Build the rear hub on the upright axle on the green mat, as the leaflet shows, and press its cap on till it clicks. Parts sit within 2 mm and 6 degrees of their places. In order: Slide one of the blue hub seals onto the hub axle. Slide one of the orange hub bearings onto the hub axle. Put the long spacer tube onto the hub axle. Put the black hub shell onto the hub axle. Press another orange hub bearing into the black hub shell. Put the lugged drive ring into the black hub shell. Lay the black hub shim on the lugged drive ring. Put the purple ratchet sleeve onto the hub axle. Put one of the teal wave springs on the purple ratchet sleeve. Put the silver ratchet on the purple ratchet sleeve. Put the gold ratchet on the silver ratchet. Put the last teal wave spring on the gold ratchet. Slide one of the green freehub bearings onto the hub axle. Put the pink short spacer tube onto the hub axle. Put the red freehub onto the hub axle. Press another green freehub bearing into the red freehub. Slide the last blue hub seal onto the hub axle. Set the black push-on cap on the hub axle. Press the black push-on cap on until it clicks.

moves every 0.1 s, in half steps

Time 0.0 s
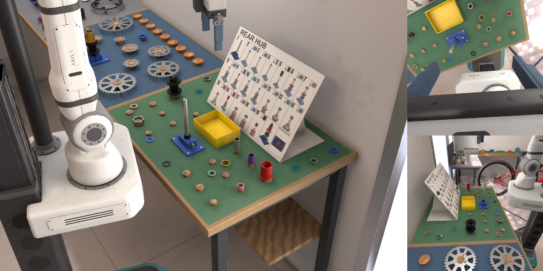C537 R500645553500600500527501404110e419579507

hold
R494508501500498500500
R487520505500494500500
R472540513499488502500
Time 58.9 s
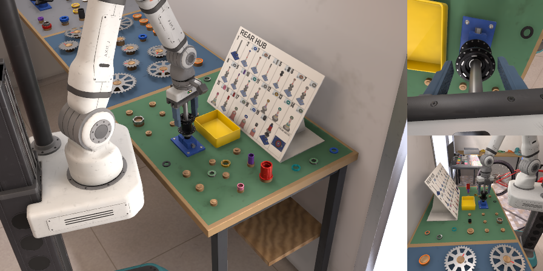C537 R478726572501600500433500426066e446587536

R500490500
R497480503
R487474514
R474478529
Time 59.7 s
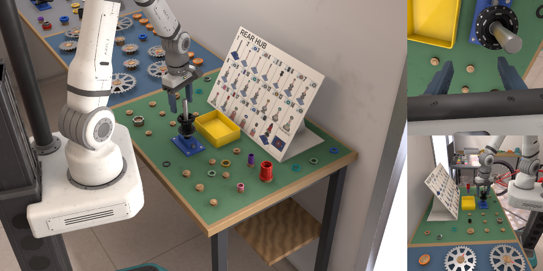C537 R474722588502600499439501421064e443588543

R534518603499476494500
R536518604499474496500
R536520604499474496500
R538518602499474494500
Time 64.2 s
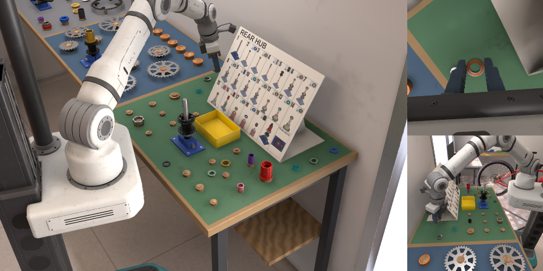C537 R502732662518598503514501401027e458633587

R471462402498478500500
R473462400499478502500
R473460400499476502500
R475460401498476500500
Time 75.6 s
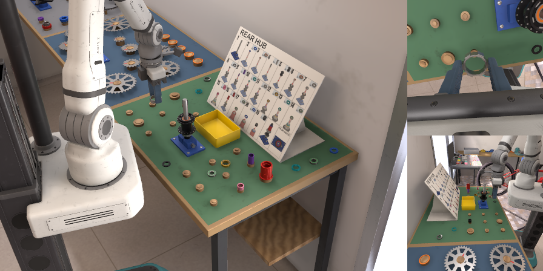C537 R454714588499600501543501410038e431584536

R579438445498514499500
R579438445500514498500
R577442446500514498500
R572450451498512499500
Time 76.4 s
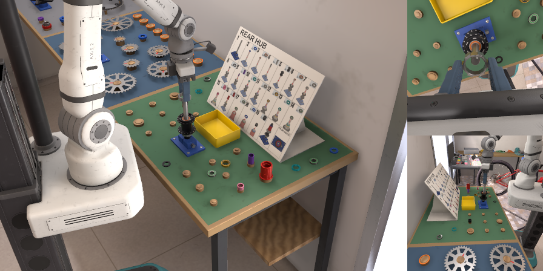C537 R478704572500600501529501404038e432581521

R500564500
R498572500
R500562500
R500544500
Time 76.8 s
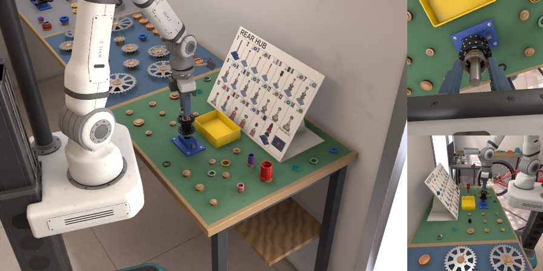C537 R478717572500600500529500404038e440584530

R500522500
hold
hold
hold
R500500500500498500500
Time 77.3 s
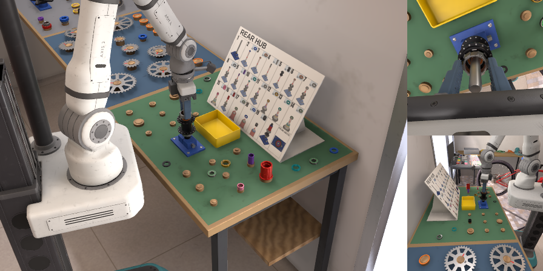C537 R478719572500600501530500404038e442584532

R500502500500496500500
R500506500500494500500
R500510500
R500512500
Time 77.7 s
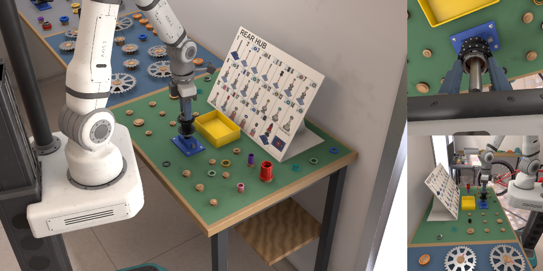C537 R478721572500600500532500405038e442585533

R500510498
R500506498
R500502500
hold
hold
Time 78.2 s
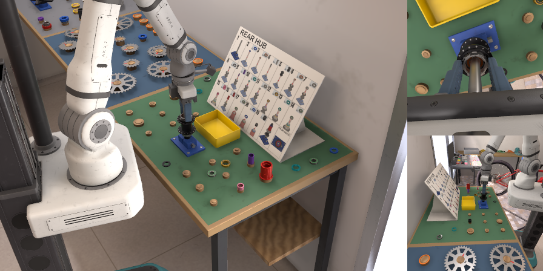C537 R478722572500600500532500405038e443585533

R500502500500500500510
R500502500500500500509
hold
R500500500
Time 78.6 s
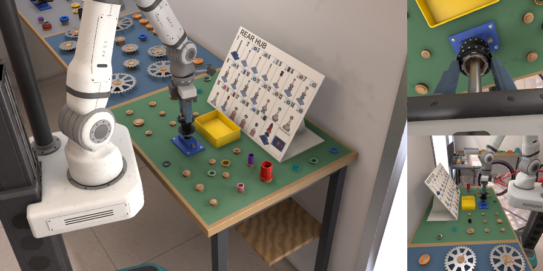C537 R478722572500600500532500405047e443585534

R500494500
R498480500
R486474495
R468478487500502502500
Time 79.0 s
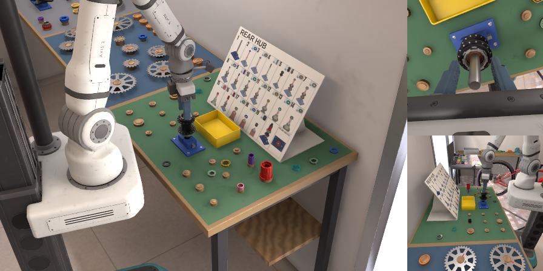C537 R477719572500600500532500405047e441584531

R458490473500508508500
R460502463498516517500
R468510454498524523494
R479512458498526525500
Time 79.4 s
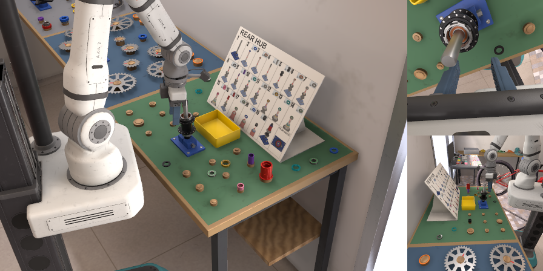C537 R468719563488599500519503402042e439583527

R485512458499526527500
R492512461499526527500
R495512462499526527500
R495512464498526525500
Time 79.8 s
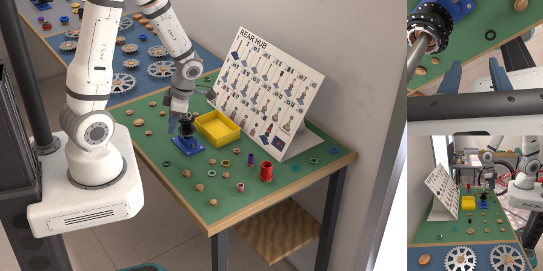C537 R467721556471596503503504400041e446584526

R493514465498526525500
R491518465498526525500
R486530470498522523500
R478544479499518519500
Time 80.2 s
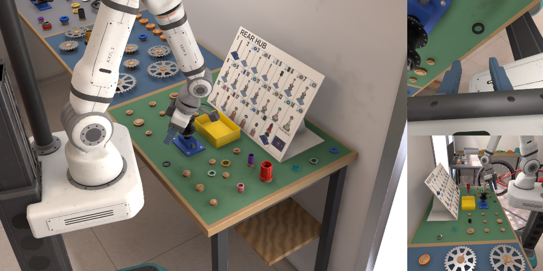C537 R464727549454588509482501402041e457588526

R472560488499512513500
R475574498
R482572502
R492554502
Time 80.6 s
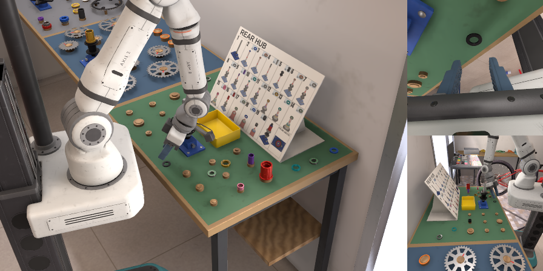C537 R460740548451587511479500402041e471597533

R498530500
R500512500
hold
hold
hold
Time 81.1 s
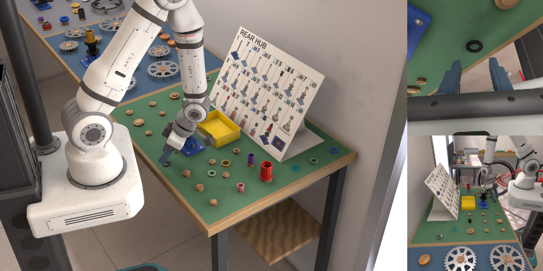C537 R460744548451587511479500402041e475601535

R500512500
R500524498
R500530498
R500526500
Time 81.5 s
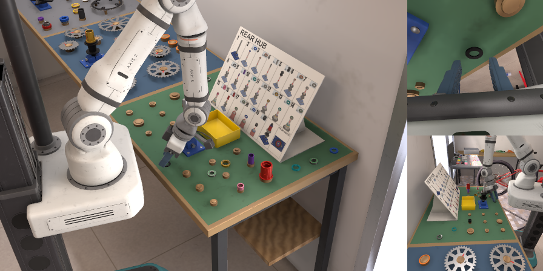C537 R460747548451587511479500402041e479604536

R500516500
hold
hold
R500498500500500500479
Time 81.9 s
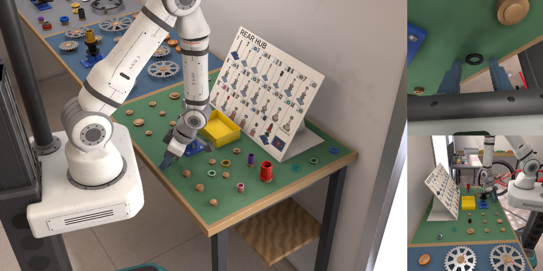C537 R460750548451587511479500402041e481606537

hold
hold
hold
hold
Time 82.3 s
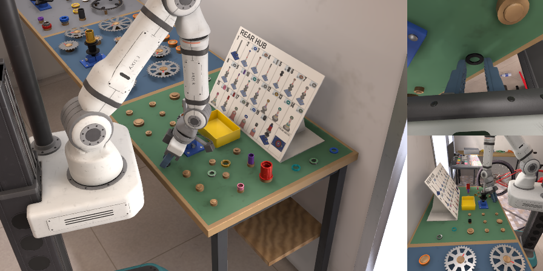C537 R460749548451587511479500402026e480606537

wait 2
R500488500500500500494
R500472500
R498444499
R500422500
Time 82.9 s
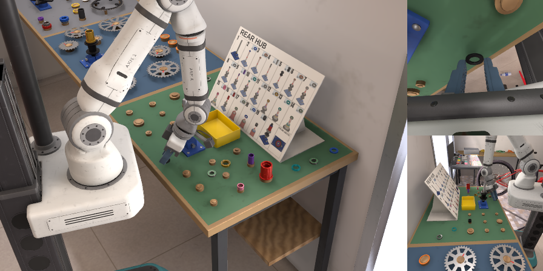C537 R460744548451587511479500402026e475601534

R502404501500498500500
R504398507500494502500
R511400518500484502500
R519406528500476500500
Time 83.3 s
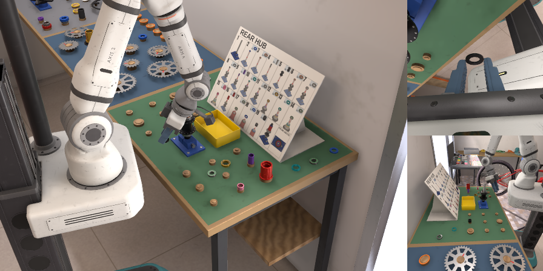C537 R461723550451587509484501401026e455588526

R526416537498468500500
R529426540499464502500
R532436546500464502500
R537444550500464502500
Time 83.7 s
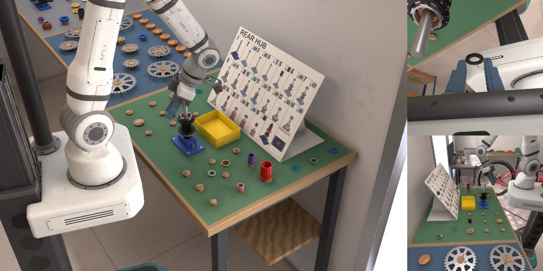C537 R467707558450587496507500400026e447585526

R539460558500466500500
R542476562500470500500
R533492549500480500500
R522500532500488500500
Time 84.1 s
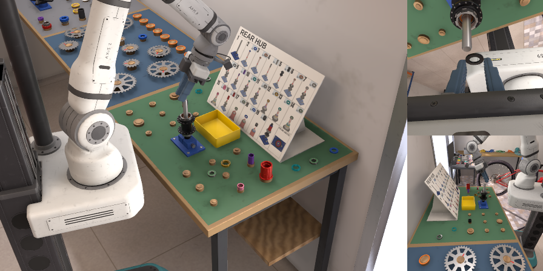C537 R474702569452587486528500404026e450587533

R510502514
hold
R500500502502500500500
R500500500
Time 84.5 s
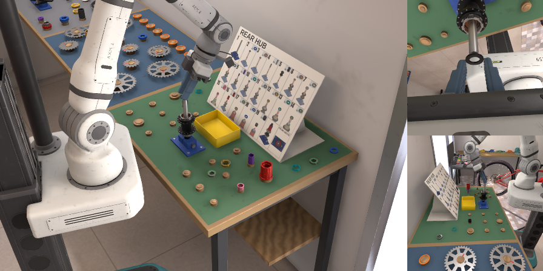C537 R476702571453587485530500405026e451588535

hold
hold
hold
R500508500
R500520500
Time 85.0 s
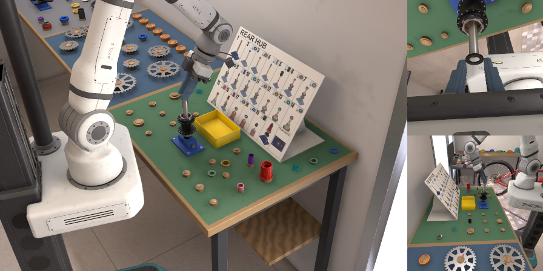C537 R476703571453587485530500405026e452588535

R500532500
R500540500
R500554500
R500564500
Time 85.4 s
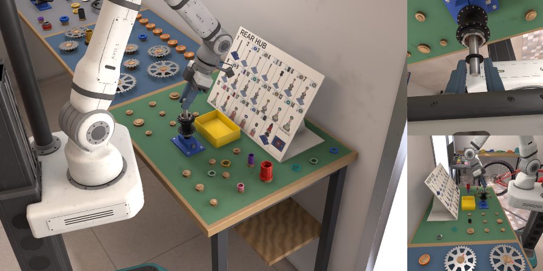C537 R476711571453587485530500405026e456591538

R500556500
R500536500500500500500
R498516500
hold
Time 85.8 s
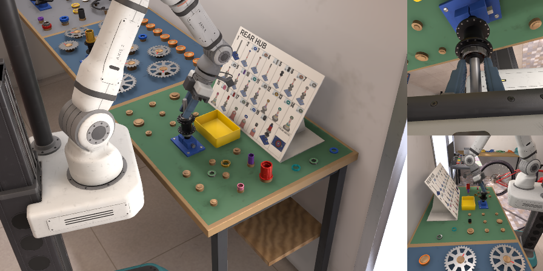C537 R476719571452587485530500405026e461595542

R500500500
hold
R500500500500500500510
R500500500500500500509
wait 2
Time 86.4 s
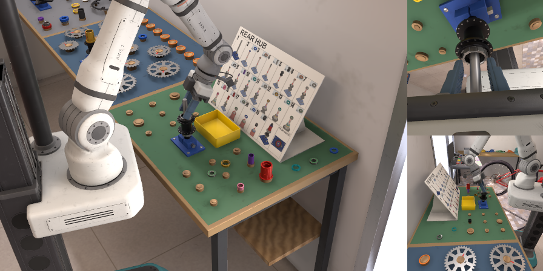C537 R476720571452587485530500405035e461595542

R500498500
R502486500
R507474502
R526474504
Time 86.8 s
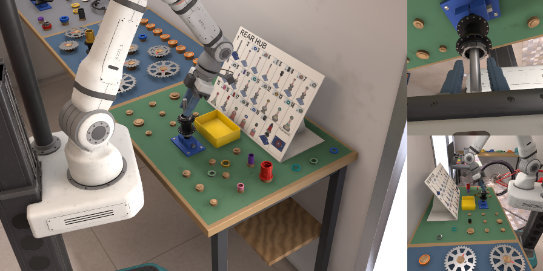C537 R477716572453587485530500405035e459594541

R550486504501496496500
R577508487506488490500
R593522468512480483500
R596530453515474478500
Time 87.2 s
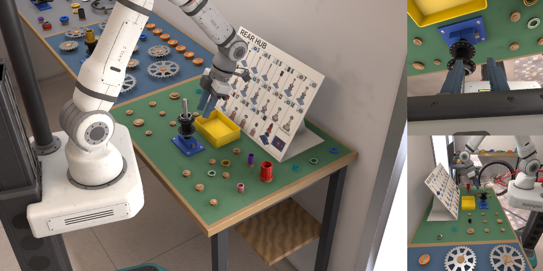C537 R493718568461591486540503408035e464596540

R592532446515472476500
R587532445515472476500
R585532444515472476500
R583534444514472474500
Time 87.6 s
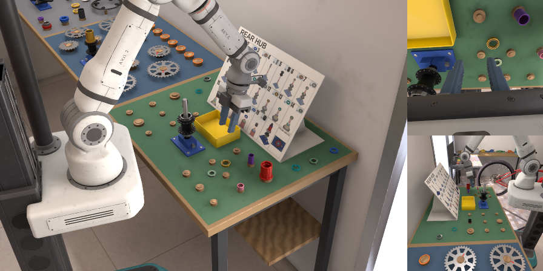C537 R511725557480597490557504418035e469597534

R579536445514474474500
R574538449515474476500
R567538454513476478500
R548534469510482483500
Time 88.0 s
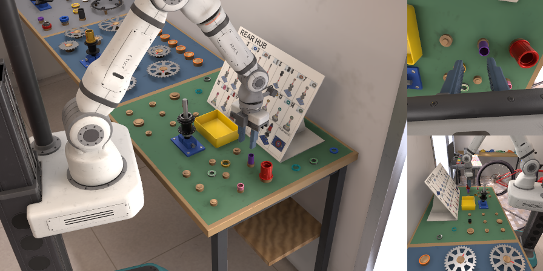C537 R526733547496600498571501430035e475599528

R527528483505488488500
R509516494502494493500
R501506498501498498500
R500500500
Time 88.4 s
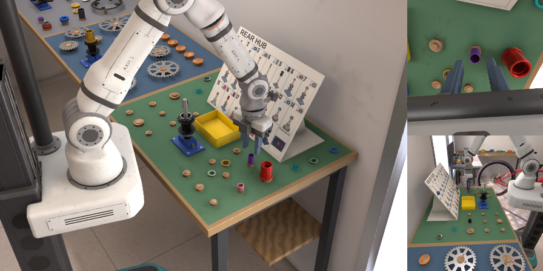C537 R528736545500600500574500433035e478600527

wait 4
R498500500
hold
hold
hold
R500510500
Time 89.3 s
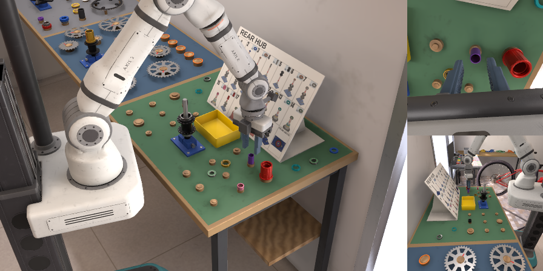C537 R528736545500600500574500433035e478600527

R500522500
R500530500
R500532500
R500530500
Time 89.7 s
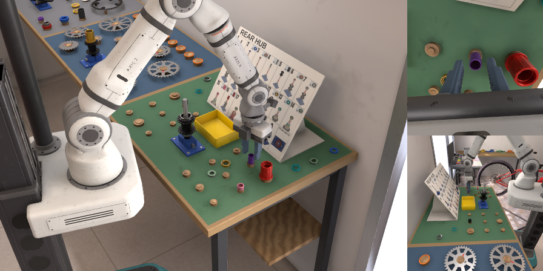C537 R528742545500600500574500433035e481603528

R500524500
R502514500
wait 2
R498498500500500500479
hold
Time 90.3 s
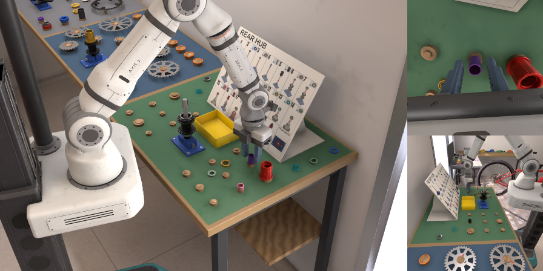C537 R528745545500600500574500433035e483606529

hold
hold
hold
hold
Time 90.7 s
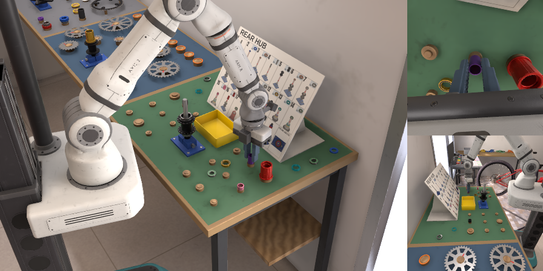C537 R528745545500600500574500433018e483605529

R500498500
R500484500
R497468503
R476446512
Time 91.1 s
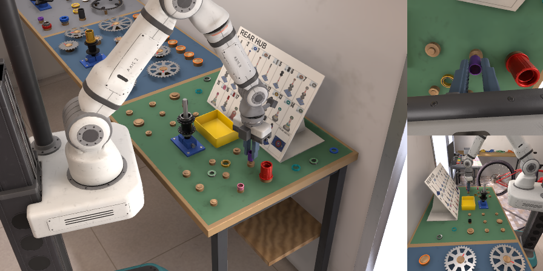C537 R527740546500600500574500433018e481604528

R454430524
R436422533
R427422537
R423424540
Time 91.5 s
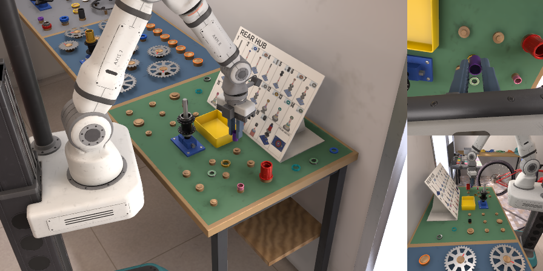C537 R514724553501600500574500433018e465593528

R423424540
R423424540
R423424540
R421426540
